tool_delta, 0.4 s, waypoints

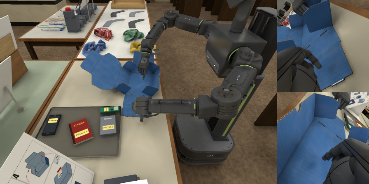R 48 613 894, 0 100 -2, -28 -2 -96, 49, tips 12 -4 105, 13 79 107, 5 37 59, -9 34 52, -18 33 47. L 15 624 551, -7 100 5, 9 6 -99, 39, tips 13 -3 100, 13 -73 97, 5 -36 63, -8 -34 55, -18 -33 50. Base. Camera 642, 1 65 76, 100 -1 0

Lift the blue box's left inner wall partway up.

R503507453500500500506t500497499i500507498m500500504r500500502l500499502 L503502517500499500488t500491491i500506495m500500500r500500500l499500501 B500500500
